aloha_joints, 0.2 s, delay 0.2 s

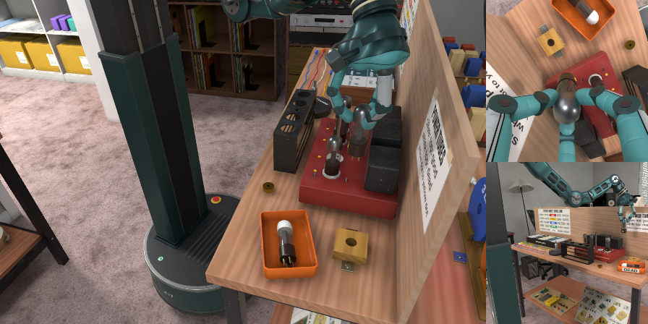R joints 17 40 78 -19 -82 -152, 604 -194 262, 1 0 -100, -68 74 -1, 24, tips 0 -20 151, 17 10 151, -18 10 152. Torso joints 828. Camera 712 -711 558, -45 65 -61, 85 53 -6
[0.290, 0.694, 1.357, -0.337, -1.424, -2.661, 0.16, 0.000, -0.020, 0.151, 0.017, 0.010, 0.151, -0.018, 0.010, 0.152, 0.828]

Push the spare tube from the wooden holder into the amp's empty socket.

[0.115, 0.517, 1.723, -0.434, -1.662, -2.598, 0.06, 0.000, 0.007, 0.135, -0.017, -0.010, 0.125, 0.017, -0.009, 0.124, 0.828]
